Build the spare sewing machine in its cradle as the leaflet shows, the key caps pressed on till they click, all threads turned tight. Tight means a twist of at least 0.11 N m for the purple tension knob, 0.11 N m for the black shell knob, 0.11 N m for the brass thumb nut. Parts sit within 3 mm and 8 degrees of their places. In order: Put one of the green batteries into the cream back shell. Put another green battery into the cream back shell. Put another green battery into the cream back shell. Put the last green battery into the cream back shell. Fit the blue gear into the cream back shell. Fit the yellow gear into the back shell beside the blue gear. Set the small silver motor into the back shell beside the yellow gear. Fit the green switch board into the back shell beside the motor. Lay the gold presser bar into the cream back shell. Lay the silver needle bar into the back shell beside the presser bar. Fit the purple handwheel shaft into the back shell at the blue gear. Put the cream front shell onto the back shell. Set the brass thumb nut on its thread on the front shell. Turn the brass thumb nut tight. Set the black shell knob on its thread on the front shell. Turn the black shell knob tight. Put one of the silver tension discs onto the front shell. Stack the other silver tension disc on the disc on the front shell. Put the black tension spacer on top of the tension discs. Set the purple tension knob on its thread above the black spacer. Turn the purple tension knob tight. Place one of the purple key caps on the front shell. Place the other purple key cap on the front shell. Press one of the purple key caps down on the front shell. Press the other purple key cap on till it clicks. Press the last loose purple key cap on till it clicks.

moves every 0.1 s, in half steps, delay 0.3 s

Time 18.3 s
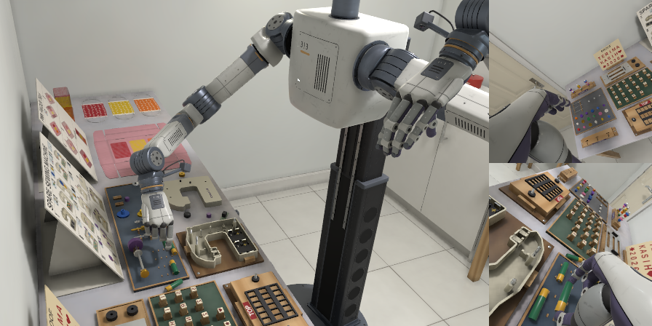C528 R451693506499600500538500408029t515516624i515575625m506544563r490541557l478541551e465634605 L566578430500600500585500553096t515512623i521394624m504394625r487393622l472396602e643589452

R616490512
R616502512501498497500
R616514512
R607530510
R592546509
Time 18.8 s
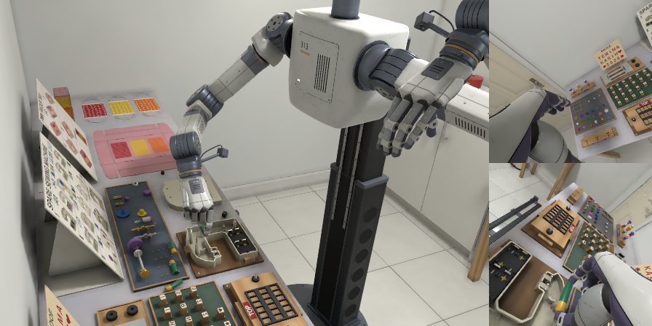C528 R479685509499600500538500408029t515516624i515575625m506545563r490543556l478542550e469639612 L567578430500600500585500553096t515512623i521394624m504394625r487393622l472396602e643589452

R573550507
R552540505
R529524503
hold
R503504501
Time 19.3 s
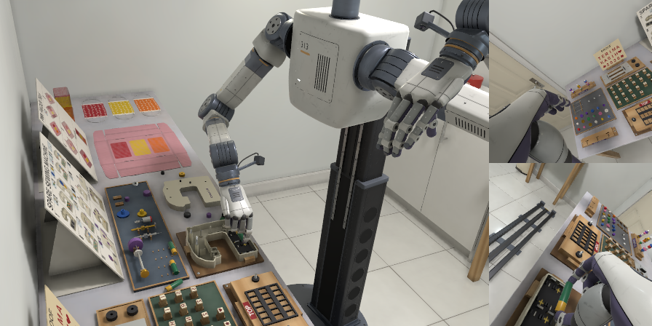C528 R502694511500600500539500408029t515516624i515575625m506545563r490543556l478542550e478647613 L567578430500600500585500553096t515512623i521394624m504394625r487393622l472396602e643589452

hold
R500500500
hold
R498504501498500501500
R497508499
R498512501
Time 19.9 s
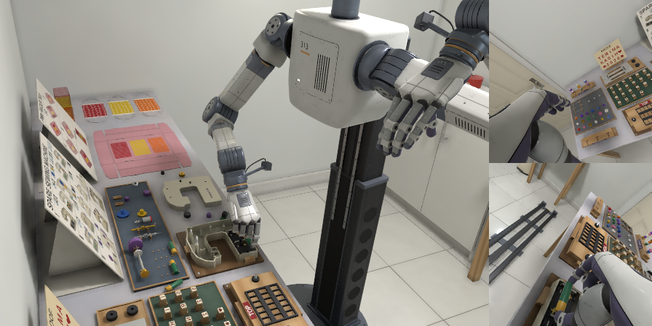C528 R505697512500600500539500408029t515516624i515575625m506545563r490543556l478542550e479648614 L567578430500600500585500553096t515512623i521394624m504394625r487393622l472396602e643589452

R500512500
R500514500
R500510500
hold
hold
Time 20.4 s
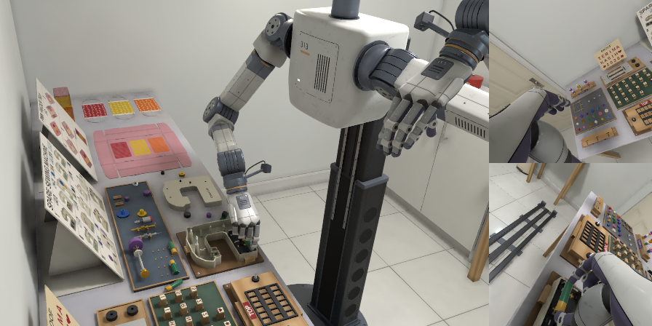C528 R504699512500600500539500408029t515516624i515575625m506545563r490543556l478542550e480648614 L566578430500600500585500553096t515512623i521394624m504394625r487393622l472396602e643589452

Rt500509499i501491499
R500498500t500503500i500497500
Rt500499500i500501500
R500496500t500497500i500503500
R500488500t500495500i500504500
R500482500t500496500
R500486500500498500500t500498500i500503500m500499505r500498504l500498504
Rm500498507l500499503
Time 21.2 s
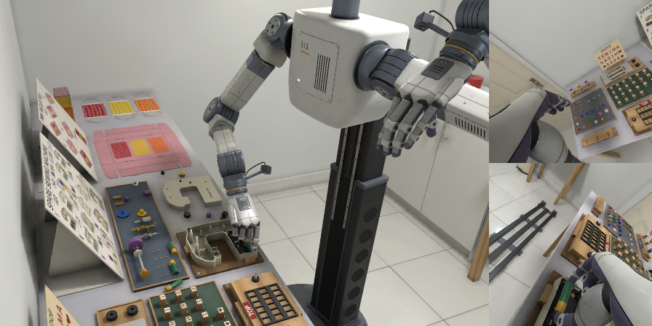C528 R504699512500600499539499408032t514514624i515578625m506545563r490543556l478542550e480648614 L567578430500600500585500553096t515512623i521394624m504394625r487393622l472396602e643589452

Rm500498508r500498507l501498505
Rm500500506r500500504l501499502
Rm500501504r500500504l500500502
R488492499t500490500i500511500r500500502l500500502
R472478499r500500502
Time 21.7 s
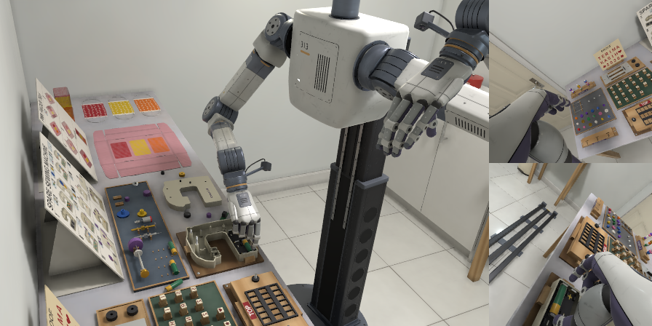C528 R504697512500600499540499408036t514511624i515581625m506543571r490541561l478540555e479648614 L566578430500600500585500553096t515512623i521394624m504394625r487393622l472396602e643589452

R445466499r500500502l500500502
R419462499t501497500l500500502
R393468497r500499501
R379482497500502500500
R370496497
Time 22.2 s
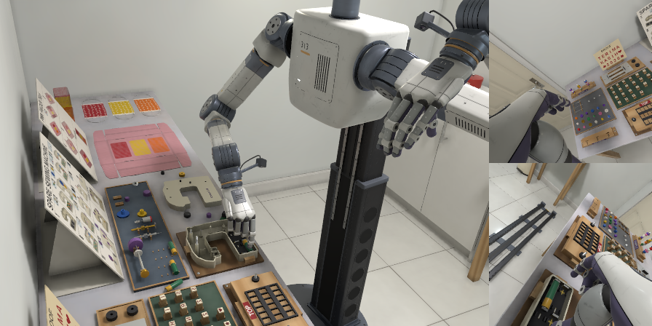C528 R497692512500600499540499408051t514501624i515592625m506544574r490541565l478540558e474643614 L567578430500600500585500553096t515512623i521394624m504394625r487393622l472396602e643589452

R371504499l501499501
R377514498
R391532498
R411540498
R436538499
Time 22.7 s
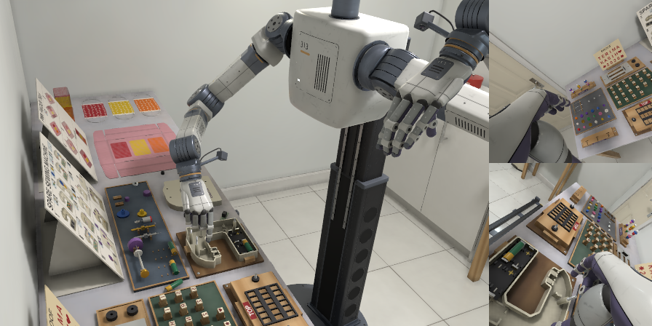C528 R466690511500600499539499408052t515501625i515592625m506544574r490540566l479539560e465636612 L567578430500600500585500553096t515512623i521394624m504394625r487393622l472396602e643589452

R466526499501500502500
R487512500
hold
R500500500
hold
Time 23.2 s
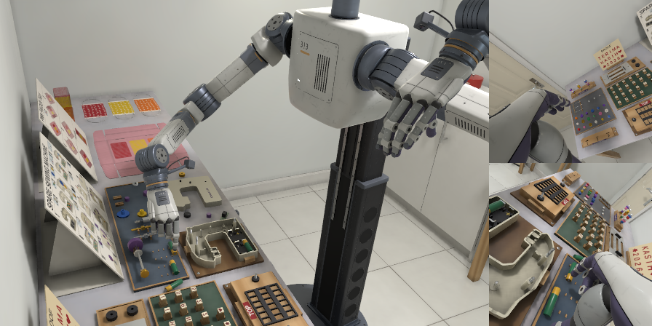C528 R449697511500600500539500408052t515501625i515592625m506544574r490540566l479539560e465635607 L566578430500600500585500553096t515512623i521394624m504394625r487393622l472396602e643589452

R503504501t500504500i500495500
R508520503500498500500
R513538503500496500500t500504500i500495500
R511542503t499504500i500495500
R505534502500498500500t500504500i500495500
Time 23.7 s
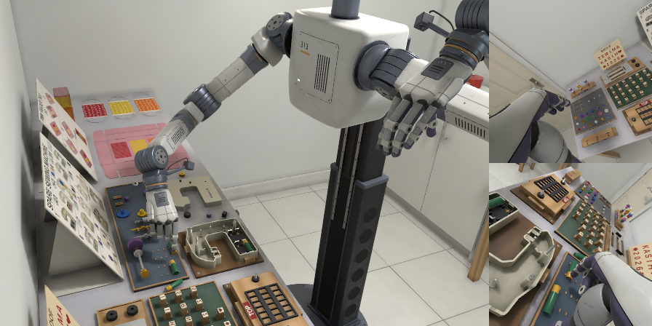C528 R450699511500600500539500408048t515503625i515588625m506544574r490540566l479539560e465635607 L566578430500600500585500553096t515512623i521394624m504394625r487393622l472396602e643589452

R502518499500498500500t500504500i500495500
Rt500504500i500495500
R500500500i500495500
Rt500503500i500495500
Rt500504500i500495500
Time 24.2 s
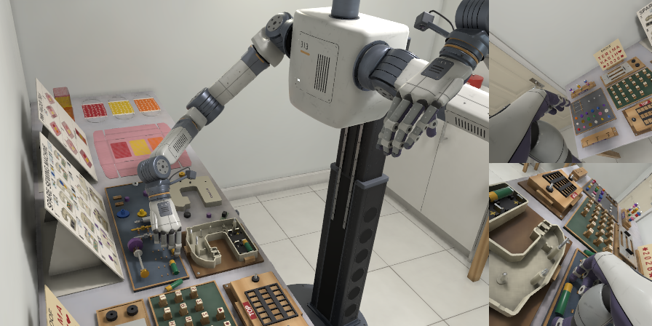C528 R451706511500600500541500409038t515509625i515581625m506544574r490540566l479539560e468637605 L566578430500600500585500553096t515512623i521394624m504394625r487393622l472396602e643589452

Ri500495500
Rt500504500i500495500
Rt500502500i500497500
Rt501507499i501494499m500500499r500500499l500501498
Rt501511499i501489498m500500497r500500497l500500497
Rt501511499l501500497
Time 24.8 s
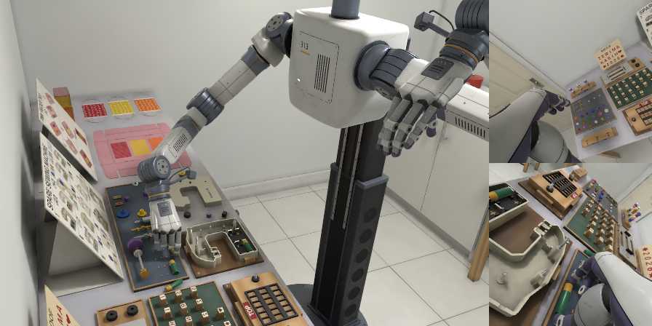C528 R451706511500600500541500409032t515512625i515575626m506544574r490540566l479539560e468637605 L566578430500600500585500553096t515512623i521394624m504394625r487393622l472396602e643589452

Rt500513499i501487498m500500497r500500497l501500497
Rm500500497r500500497
Rm500500497r500500497l500500498
Rm500500497r500500497l500500498
R500494500
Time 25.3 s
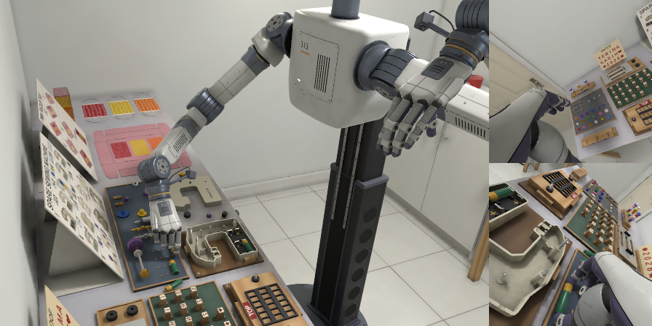C528 R451705511500600500541500409030t515514624i515573625m506544570r490540562l479539556e468637605 L567578430500600500585500553096t515512623i521394624m504394625r487393622l472396602e643589452

R501476502m500500497r500501497l500501498
R505452502
R515428503m500500497l500501498
R535420507m500501498r499501499
R559424515
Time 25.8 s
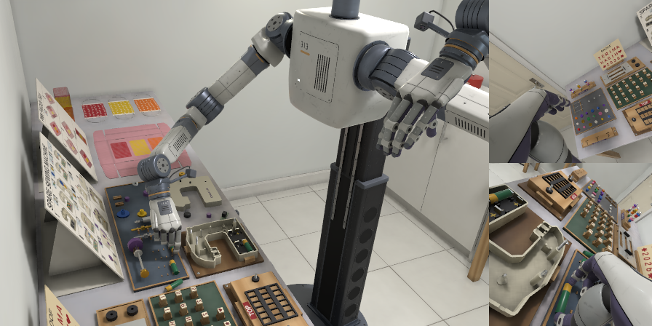C528 R451702511500600500541500409029t515514625i515573625m506544566r491540558l479540553e466636607 L566578430500600500585500553096t515512623i521394624m504394625r487393622l472396602e643589452

R583444522502502499500e497494547
R601470527502504499500r500501499l500501499e508504546
R608496526499504498500
R608516526
R600532525
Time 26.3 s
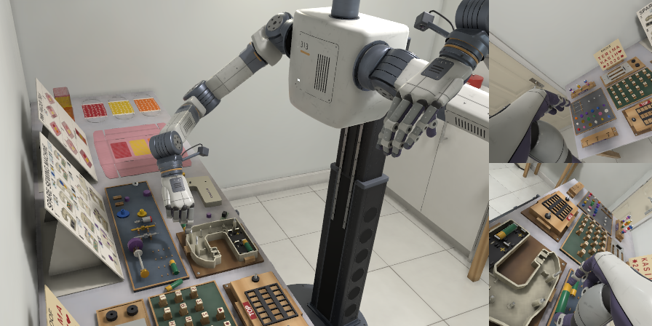C528 R465686515499600500540501409030t515514625i515573625m506545563r490541557l478541551e465634617 L566578430500600500585500553096t515512623i521394624m504394625r487393622l472396602e643589452

R587546520
R566548515
R546538510
R526524507500502500500
R513510503
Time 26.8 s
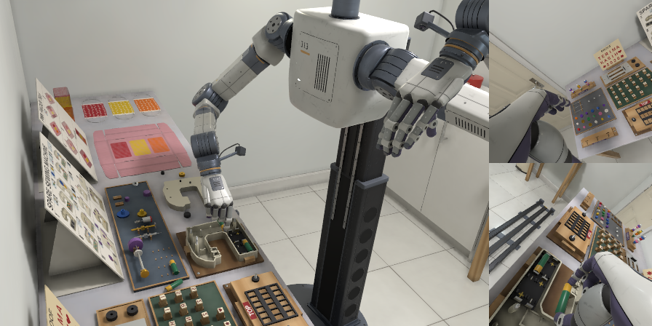C528 R489692521500600500539500408030t515514625i515573625m506545563r490542556l478542551e473641624 L567578430500600500585500553096t515512623i521394624m504394625r487393622l472396602e643589452

hold
hold
hold
R498502501
R498508501500502500500
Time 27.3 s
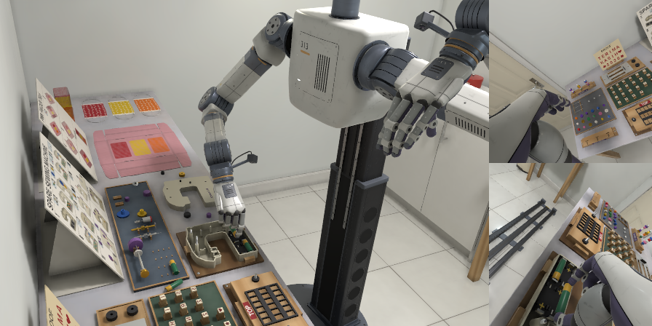C528 R494696522500600500538500408030t515514625i515573625m506545563r490542556l478542551e475643624 L567578430500600500585500553096t515512623i521394624m504394625r487393622l472396602e643589452

R498512501500504500500
R500512500
R500512500
R500512500
R500512500
hold
